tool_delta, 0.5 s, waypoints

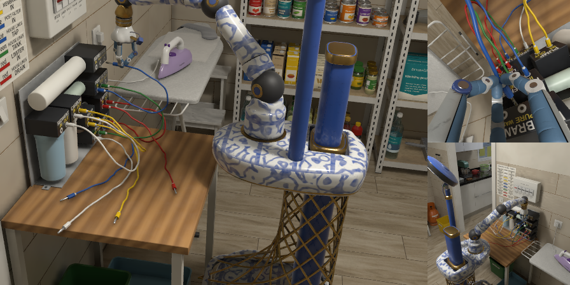R -306 761 1979, -6 100 2, -95 -5 -31, 2, tips 0 -9 145, 11 5 147, -7 0 144. Base. Camera 1075, 2 48 88, 100 -4 0

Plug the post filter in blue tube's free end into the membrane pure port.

R499502501500500500498t500507496i485492491m511497494 B500500500
